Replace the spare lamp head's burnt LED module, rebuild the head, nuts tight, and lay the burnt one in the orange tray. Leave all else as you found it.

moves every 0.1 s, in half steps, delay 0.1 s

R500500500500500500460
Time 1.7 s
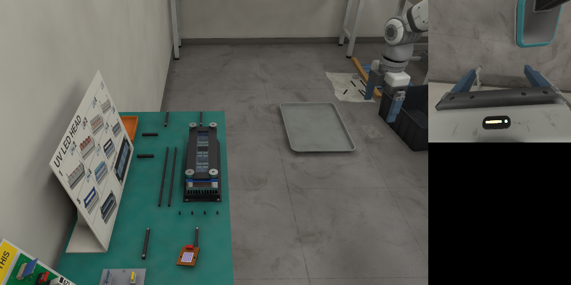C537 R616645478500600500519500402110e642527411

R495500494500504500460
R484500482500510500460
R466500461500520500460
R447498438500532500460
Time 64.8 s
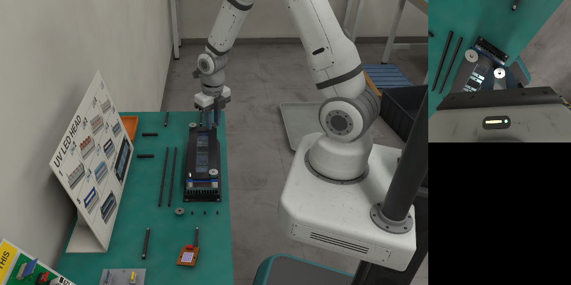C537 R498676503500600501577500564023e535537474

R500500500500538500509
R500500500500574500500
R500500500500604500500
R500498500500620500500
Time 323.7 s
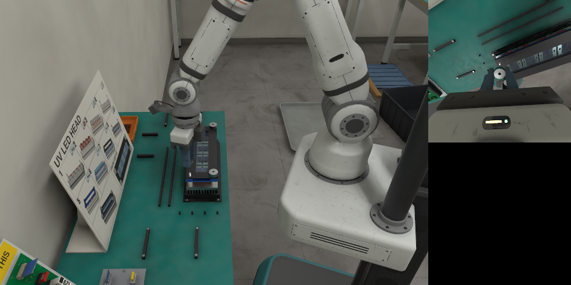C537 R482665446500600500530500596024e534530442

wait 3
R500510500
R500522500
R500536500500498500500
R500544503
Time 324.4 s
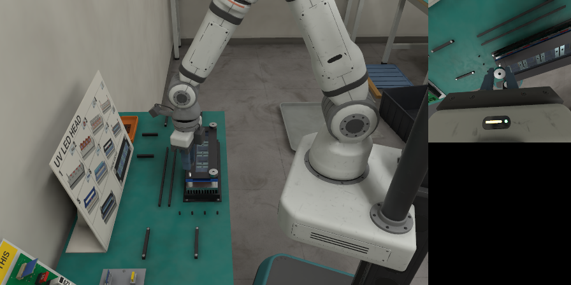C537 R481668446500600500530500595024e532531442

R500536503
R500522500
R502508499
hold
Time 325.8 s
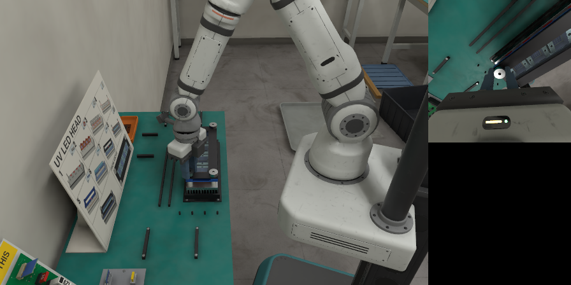C537 R482676446500600500555500583024e525535443

R500500500500622500500
R501500502501622502500
R501500502501622502500
R501500502500622500500
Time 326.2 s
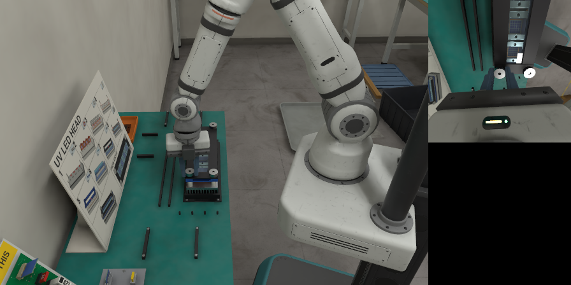C537 R482676446500600500600500500024e525535443

R501500502500624500500
R500500500500624500500
R500500500500622500500
R500500500500622500500
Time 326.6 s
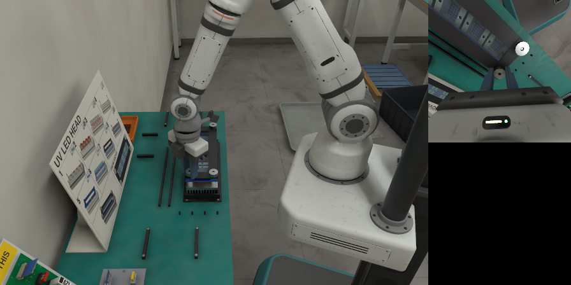C537 R482676446500600500562500421024e525535443

R500500500500622500500
R500500500500624500500
R500500500500624500500
R500500500500622500500
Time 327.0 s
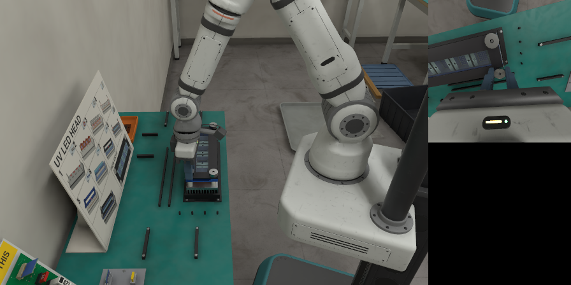C537 R482676446500600500477500403024e525535443

R500500500500622500500
R500500500502622499500
R500500500502624499500
R500500500500624500500
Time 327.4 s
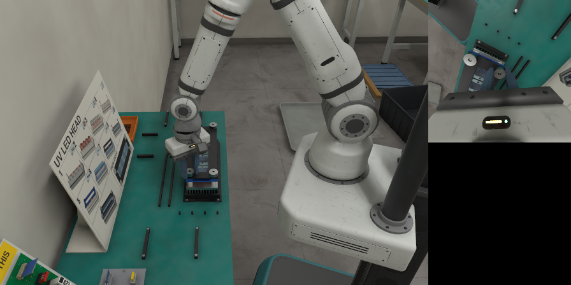C537 R482676446500600500410500457024e525535443

R500500500500622500500
R500500500500622500500
R500500500500620500500
R500500500500606500500
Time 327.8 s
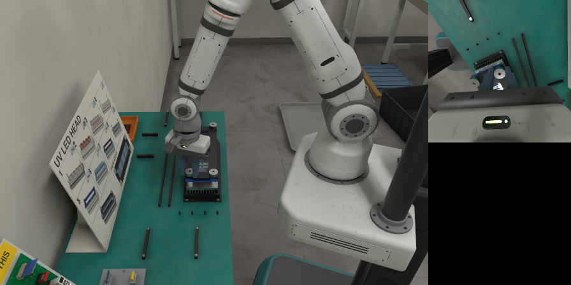C537 R482676446500600500410500543024e525535443

R500500500500586500500
R500500500500550500500
R500500500500518500500
hold
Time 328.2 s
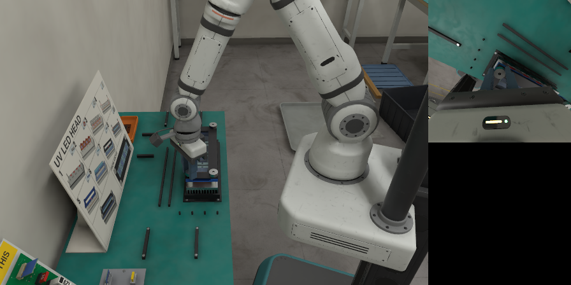C537 R482676446500600500443500582024e525535443

hold
R500500500500484500510
R500498500500462500508
R501498502500426500500
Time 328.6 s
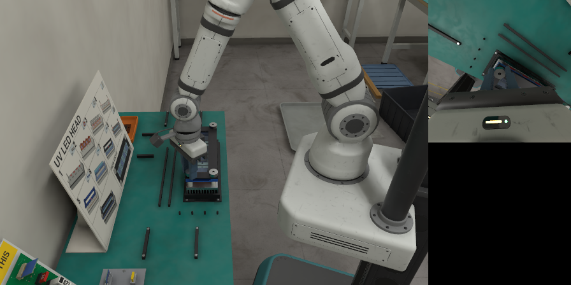C537 R482676446500600500440500580024e525535443

R501498502500396500500
R500500500500382500500
R500500500500378500500
R500500500500376500500
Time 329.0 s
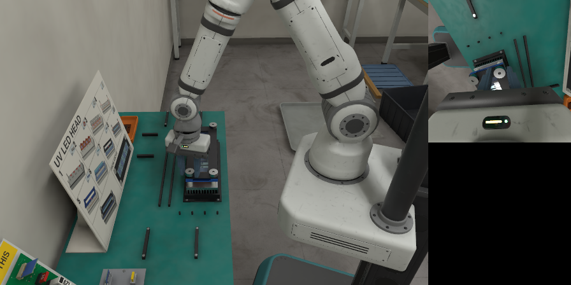C537 R482676446500600500403500524032e525535443

R500498500500378500500
R500500500500378500500
R500500500500378500500
R500500500500378500500
